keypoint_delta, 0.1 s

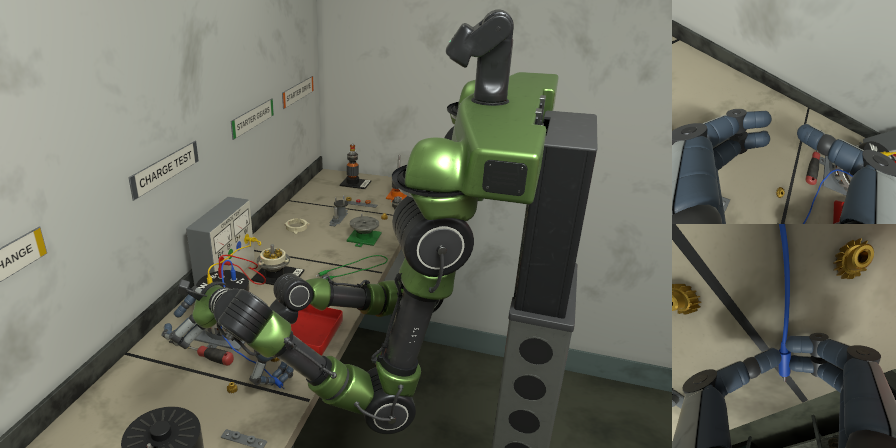R -160 956 1080, 0 100 0, 71 0 70, 5, tips 0 -11 128, 12 10 130, -12 11 131. L -347 708 981, -81 54 23, 8 -29 95, 25, tips 0 22 129, 12 -21 130, -12 -21 130. Base. Camera 964, -1 44 90, 100 2 0

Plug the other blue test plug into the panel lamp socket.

R500475500504499503497499496t500509495i500492496m500492495 L500500500501499504500501495t500500500i500500500m500500500 B500500500
